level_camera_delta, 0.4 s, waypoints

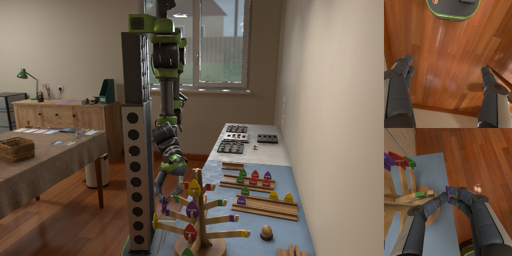R -88 449 854, -23 76 -60, -95 -5 31, 0, tips 0 -6 144, 12 7 146, -12 7 146. L -154 518 2048, 0 100 0, -100 0 5, 126, tips 0 75 145, 12 -74 147, -12 -74 147. Base. Camera 1404, 0 24 97, 100 0 0

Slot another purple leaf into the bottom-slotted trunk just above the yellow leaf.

R501513500501500503501t500527483i500473483m500474485 L500500500 B500499500
